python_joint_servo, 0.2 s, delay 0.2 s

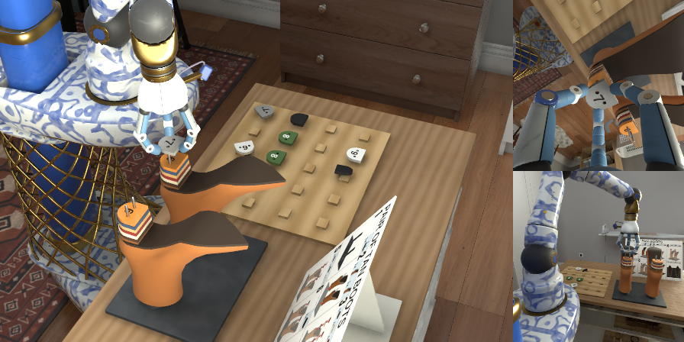R joints -3 19 -61 103 20 68 -1, 364 -299 274, 1 1 -100, 45 -90 0, 37, tips 0 -25 146, 24 14 146, -23 14 146. Torso joints 445. Base. Camera 882 -1193 1100, -27 70 -66, 94 35 -2
arm.servo_j([-0.050, 0.332, -1.064, 1.802, 0.344, 1.186, -0.012])
arm.gripper.move(0.037)
arm.move_thumb(0.000, -0.025, 0.146)
arm.move_index(0.024, 0.014, 0.146)
arm.move_middle(-0.023, 0.014, 0.146)
torso.move(0.445)
base.move(0.000, 0.000, 0.000)

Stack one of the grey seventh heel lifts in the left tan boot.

arm.servo_j([-0.046, 0.334, -1.063, 1.808, 0.345, 1.177, -0.016])
arm.gripper.move(0.022)
arm.move_thumb(0.000, -0.011, 0.140)
arm.move_index(0.005, 0.002, 0.137)
arm.move_middle(-0.006, 0.004, 0.138)
